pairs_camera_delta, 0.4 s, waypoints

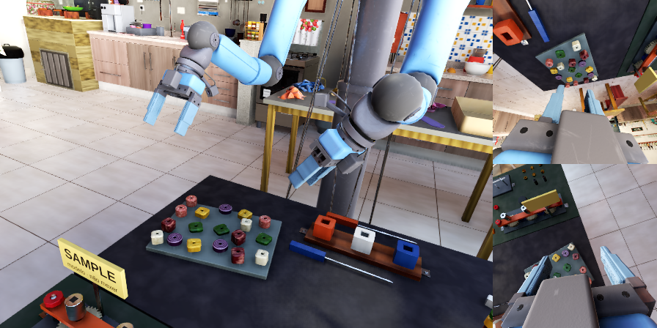R -188 -93 729, -39 92 -8, -81 -30 51, 94. L 115 28 628, -55 60 58, -69 6 -72, 40. Base. Camera 536, 6 -90 -43

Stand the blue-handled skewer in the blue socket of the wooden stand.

R: position x=+0 y=+0 z=+0 | L: position x=-17 y=-4 z=+23 rotation rx=+18.5 ry=-15.8 rz=-4.7
